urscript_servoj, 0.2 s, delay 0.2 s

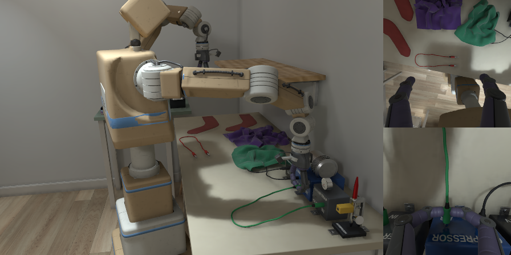R joints 91 34 -122 63 -62 15 47, 459 -386 34, -2 0 -100, 25 97 0, 6, tips 0 -12 128, 0 11 129. L joints 144 16 -115 105 -68 46 -93, 342 160 344, 0 0 -100, 0 -100 0, 126, tips 0 75 146, 0 -74 147. Torso joints 524. Base. Camera -180 -1146 581, 31 90 -31, 94 -34 -5
servoj([1.5954, 0.5876, -2.1309, 1.0978, -1.0818, 0.2575, 0.8251]) # right
rq_move(242) # right
set_thumb([0.000, -0.012, 0.128]) # right
set_index([0.000, 0.011, 0.129]) # right
servoj([2.5094, 0.2839, -2.0089, 1.8395, -1.1918, 0.8078, -1.6274]) # left
rq_move(0) # left
set_thumb([0.000, 0.075, 0.146]) # left
set_index([0.000, -0.074, 0.147]) # left
set_torso([0.524])
set_base([0.000, 0.000, 0.0000])

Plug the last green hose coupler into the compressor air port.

servoj([1.5835, 0.5250, -2.1544, 0.9606, -1.0744, 0.3199, 0.7739]) # right
rq_move(255) # right
set_thumb([0.000, 0.010, 0.112]) # right
set_index([0.000, -0.022, 0.100]) # right
servoj([2.5063, 0.2802, -2.0140, 1.8309, -1.1916, 0.8087, -1.6343]) # left
set_base([0.000, 0.000, 0.0004])
